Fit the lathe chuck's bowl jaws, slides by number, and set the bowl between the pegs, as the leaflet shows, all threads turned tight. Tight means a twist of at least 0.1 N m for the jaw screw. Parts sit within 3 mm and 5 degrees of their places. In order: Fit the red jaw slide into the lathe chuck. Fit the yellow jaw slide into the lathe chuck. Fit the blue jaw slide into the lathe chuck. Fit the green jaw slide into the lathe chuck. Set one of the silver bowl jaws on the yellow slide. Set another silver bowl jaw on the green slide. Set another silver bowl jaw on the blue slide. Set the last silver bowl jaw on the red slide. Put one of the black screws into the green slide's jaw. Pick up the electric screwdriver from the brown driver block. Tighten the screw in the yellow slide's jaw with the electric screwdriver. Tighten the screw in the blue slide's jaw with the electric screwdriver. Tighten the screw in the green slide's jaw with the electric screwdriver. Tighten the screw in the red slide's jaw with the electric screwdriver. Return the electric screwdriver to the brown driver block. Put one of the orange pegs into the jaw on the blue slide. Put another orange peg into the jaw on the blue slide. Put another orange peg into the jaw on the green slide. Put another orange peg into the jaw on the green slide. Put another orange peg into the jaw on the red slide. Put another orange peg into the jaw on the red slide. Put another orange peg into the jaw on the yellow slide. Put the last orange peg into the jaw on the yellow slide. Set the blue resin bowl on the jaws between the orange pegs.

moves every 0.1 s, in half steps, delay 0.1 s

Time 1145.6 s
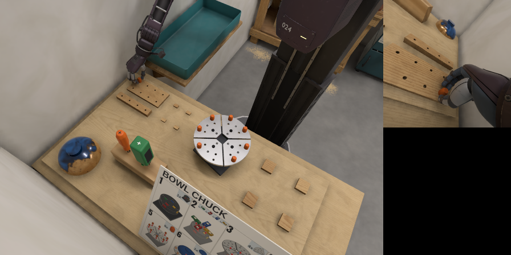C559 R446707435500600500425500434017t512524604i520555605m505554605r492534555l482532550e497618487

Rt500499500i500495500m500495500
Ri500495500m500495500
Ri500495500m500500499
Ri499495500
Rt500506499i499499499m500497499
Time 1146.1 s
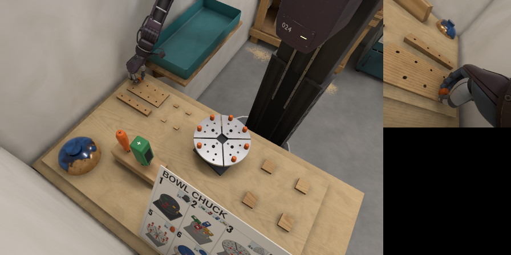C559 R446707435500600500425500434012t512524605i521548606m505548606r492534555l482532550e497618487

Rt501508498i499499498r500500498l500501499
Rt501506499i499499499l500501498
Rr500500497
R504490499t500505499i499497499l500500498
R504478499r499500498
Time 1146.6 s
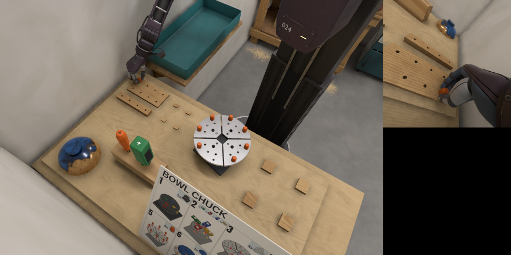C559 R446707435500600500425500434010t513526604i520549606m505548606r492534553l482533548e497618487

R512464485r499501498l500501498e501480510
R529458465500496500500m500496498e501478510
R546452441500492500500
R561450421500490500500
R568450408500488500500t499506498
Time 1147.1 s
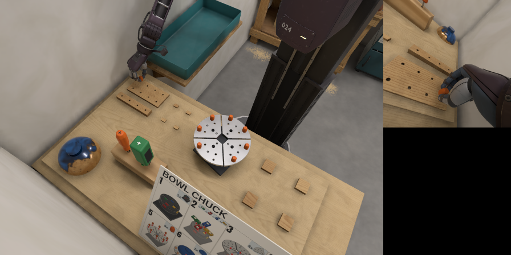C559 R450699429500600500426500432010t513525605i520548605m505548605r491535550l482534546e497614489

R573454403500488500500t499507498i500497499r500500499
R573456403500488500500t500508498m500496498r500501499l501500499
R573458405500488500500r500501498
R573460405500488500500l500500499e478504449
R573462403500488500500t500507498e476502438
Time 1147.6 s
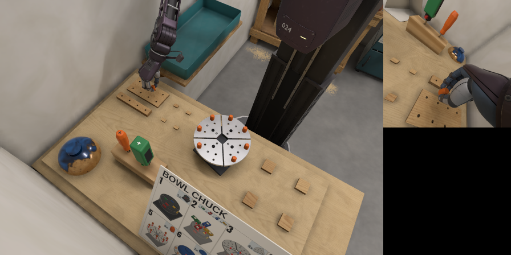C559 R467688407500600500433500426010t513526604i520548605m506548605r491535549l482534545e495614484

R575464401500488498500
R575466403500488498500
R575468403500488500500
R575470401500486500500
R577470401500486500500e489502402
